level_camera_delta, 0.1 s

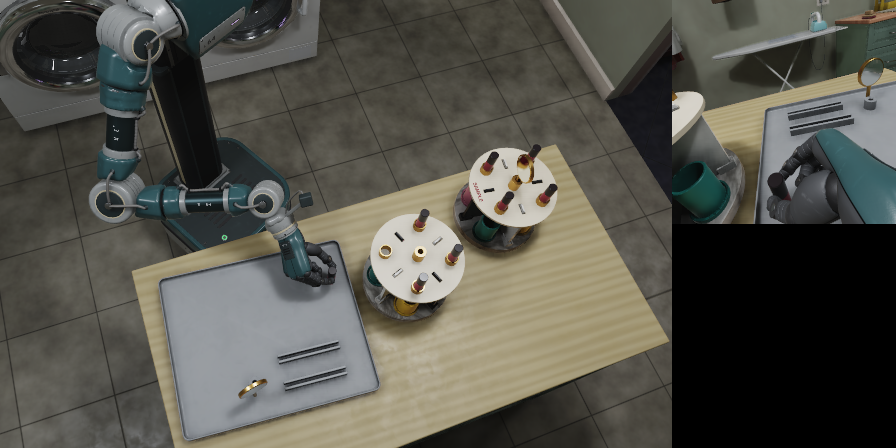R 74 1296 472, 74 67 -8, -10 0 -99, 8, tips 15 30 124, 16 62 126, 7 43 74, -10 40 66, -21 39 59. Base. Camera 2175, 6 91 42, 100 -7 0

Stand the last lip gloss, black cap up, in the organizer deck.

R500500500500500500496t500503500i500496500m500500500r500500500l501500500 B500500500
